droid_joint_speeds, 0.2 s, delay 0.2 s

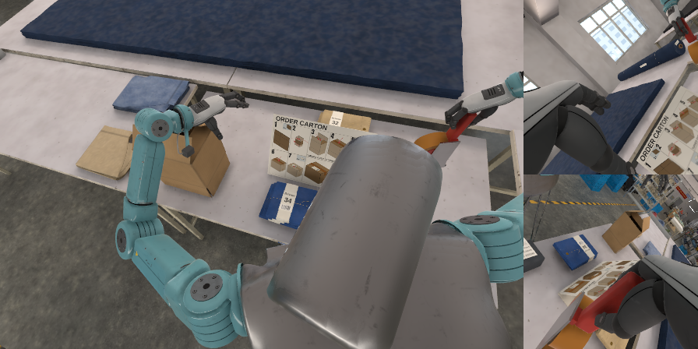R joints 33 70 1 82 103 -106 -66, 379 -487 1209, 3 0 -100, 31 95 1, 16, tips 14 32 124, 19 62 125, 3 64 125. L joints 57 44 -26 102 92 -68 -20, 505 160 1295, 23 -41 -88, -44 77 -47, 96, tips 15 12 123, 21 -106 124, 4 -106 125. Torso joints 458. Base. Camera -12 109 1850, 50 0 -87, -19 -98 -11

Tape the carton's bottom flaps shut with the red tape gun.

[-0.03, 0.01, 0.02, 0.04, 0.01, 0.01, 0.03, 0.99, 0.000, 0.000, 0.000, 0.000, 0.000, 0.000, 0.000, 0.000, 0.000, -0.02, 0.02, 0.02, 0.01, 0.02, 0.00, -0.01, 0.00, 0.000, 0.000, 0.000, 0.000, 0.000, 0.000, 0.000, 0.000, 0.000, 0.000, 0.066, 0.181, 0.00]
